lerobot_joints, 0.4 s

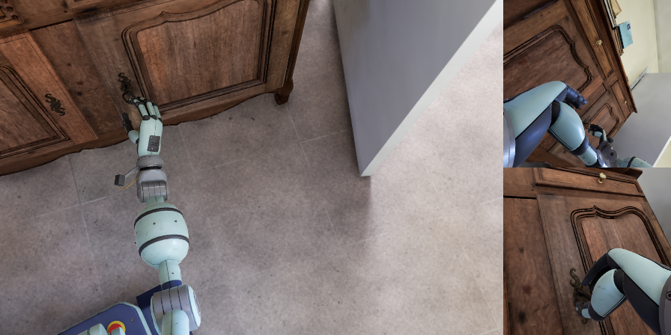R joints 22 6 10 55 20 24 30, 710 -370 418, 95 15 -28, 30 -73 62, 29, tips 15 25 124, 21 69 125, 4 69 125, -12 69 122. L joints 17 30 -48 63 0 62 111, 467 99 415, -12 -98 14, -92 5 -39, 96, tips 15 12 123, 21 -106 124, 4 -106 125, -13 -107 122. Torso joints 22. Camera 93 -348 1629, 27 -18 -95, -46 -89 4
{"right_j1.pos": 21.6, "right_j2.pos": 6.0, "right_j3.pos": 9.9, "right_j4.pos": 54.5, "right_j5.pos": 19.6, "right_j6.pos": 23.5, "right_j7.pos": 30.4, "right_grip.pos": 30, "right_thumb_x.pos": 15.1, "right_thumb_y.pos": 24.8, "right_thumb_z.pos": 123.7, "right_index_x.pos": 20.9, "right_index_y.pos": 69.1, "right_index_z.pos": 125.0, "right_middle_x.pos": 4.1, "right_middle_y.pos": 69.0, "right_middle_z.pos": 125.1, "right_ring_x.pos": -12.4, "right_ring_y.pos": 69.2, "right_ring_z.pos": 121.7, "left_j1.pos": 17.1, "left_j2.pos": 29.9, "left_j3.pos": -48.1, "left_j4.pos": 63.1, "left_j5.pos": -0.3, "left_j6.pos": 62.4, "left_j7.pos": 110.7, "left_grip.pos": 100, "left_thumb_x.pos": 15.0, "left_thumb_y.pos": 12.0, "left_thumb_z.pos": 123.1, "left_index_x.pos": 21.1, "left_index_y.pos": -105.6, "left_index_z.pos": 124.2, "left_middle_x.pos": 3.9, "left_middle_y.pos": -106.2, "left_middle_z.pos": 125.3, "left_ring_x.pos": -12.6, "left_ring_y.pos": -106.9, "left_ring_z.pos": 121.5, "t1.pos": 22.1}

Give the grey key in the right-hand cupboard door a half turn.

{"right_j1.pos": 28.3, "right_j2.pos": 7.6, "right_j3.pos": 8.0, "right_j4.pos": 44.0, "right_j5.pos": 19.1, "right_j6.pos": 27.0, "right_j7.pos": 31.8, "right_grip.pos": 19, "right_thumb_x.pos": 15.3, "right_thumb_y.pos": 30.5, "right_thumb_z.pos": 124.2, "right_index_x.pos": 20.9, "right_index_y.pos": 62.7, "right_index_z.pos": 125.3, "right_middle_x.pos": 4.1, "right_middle_y.pos": 62.1, "right_middle_z.pos": 125.3, "right_ring_x.pos": -12.4, "right_ring_y.pos": 63.2, "right_ring_z.pos": 121.7, "left_j1.pos": 17.1, "left_j2.pos": 29.9, "left_j3.pos": -48.1, "left_j4.pos": 63.1, "left_j5.pos": -0.3, "left_j6.pos": 62.4, "left_j7.pos": 110.7, "left_grip.pos": 100, "left_thumb_x.pos": 15.0, "left_thumb_y.pos": 11.9, "left_thumb_z.pos": 123.1, "left_index_x.pos": 21.1, "left_index_y.pos": -105.6, "left_index_z.pos": 124.2, "left_middle_x.pos": 4.0, "left_middle_y.pos": -106.2, "left_middle_z.pos": 125.3, "left_ring_x.pos": -12.6, "left_ring_y.pos": -106.9, "left_ring_z.pos": 121.5, "t1.pos": 22.1}
